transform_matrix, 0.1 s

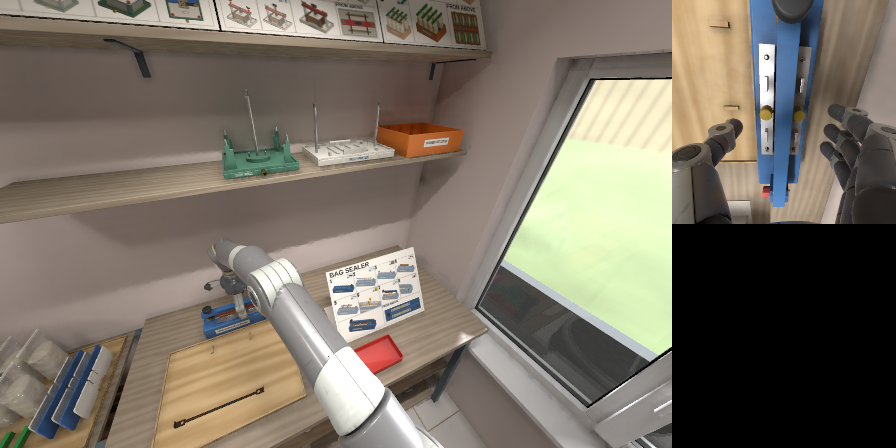R 740 327 110, 5 0 -100, 99 11 5, 112, tips 0 -69 176, 30 66 178, 0 66 178, -30 66 178. Base. Camera 26 131 885, 81 -25 -53, -29 -96 0
matrix: -0.106 0.993 0.049 0.740 0.994 0.105 0.005 0.327 0.000 0.049 -0.999 0.110; gripper: 0.112; thumb: 0.000 -0.069 0.176; index: 0.030 0.066 0.178; middle: 0.000 0.066 0.178; ring: -0.030 0.066 0.178
base: 0.000 0.000 0.000

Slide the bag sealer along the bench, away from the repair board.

matrix: -0.106 0.993 0.049 0.740 0.994 0.106 0.005 0.327 0.000 0.050 -0.999 0.100; gripper: 0.109; thumb: 0.000 -0.066 0.176; index: 0.030 0.065 0.178; middle: 0.000 0.065 0.178; ring: -0.030 0.065 0.178
